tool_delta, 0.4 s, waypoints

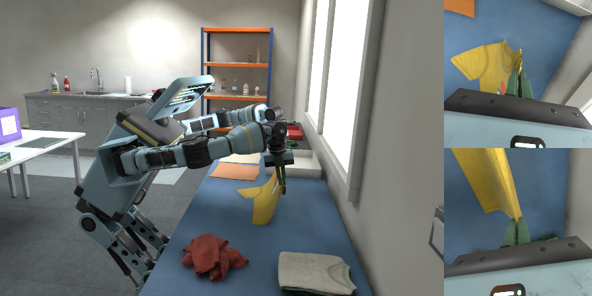R 242 471 1206, 19 98 -3, 97 -19 -17, 4. L 298 474 1596, 19 98 -3, 97 -19 -15, 4. Base. Camera 662, 0 27 96, 100 -2 0

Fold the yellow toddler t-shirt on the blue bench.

R500529446484500500496 L500529445484500500496 B500500500
